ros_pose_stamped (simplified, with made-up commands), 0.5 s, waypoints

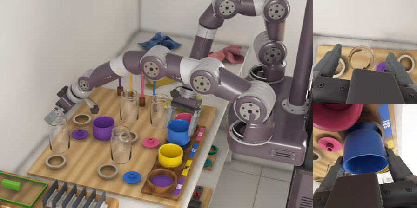R 335 -28 110, 11 41 -91, -97 24 -1, 85. L 759 109 172, 64 -7 -76, -11 -99 0, 94. Base. Camera -24 1515 1211, 24 -81 -53, -96 -29 2
right_pose: {position: {x: 0.3347, y: -0.0275, z: 0.1097}, orientation: {x: -0.604, y: 0.767, z: 0.130, w: 0.172}}
right_gripper: {position: 0.0845}
left_pose: {position: {x: 0.7590, y: 0.1091, z: 0.1722}, orientation: {x: 0.937, y: -0.052, z: 0.344, w: 0.021}}
left_gripper: {position: 0.0940}
base: {forward: 0.0000, left: 0.0000, turn_left: 0.000}

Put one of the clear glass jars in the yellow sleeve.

right_pose: {position: {x: 0.3339, y: -0.0272, z: 0.0934}, orientation: {x: -0.604, y: 0.767, z: 0.130, w: 0.172}}
right_gripper: {position: 0.0785}
left_pose: {position: {x: 0.7590, y: 0.1103, z: 0.1425}, orientation: {x: 0.941, y: -0.056, z: 0.334, w: 0.018}}
base: {forward: 0.0000, left: 0.0002, turn_left: 0.000}
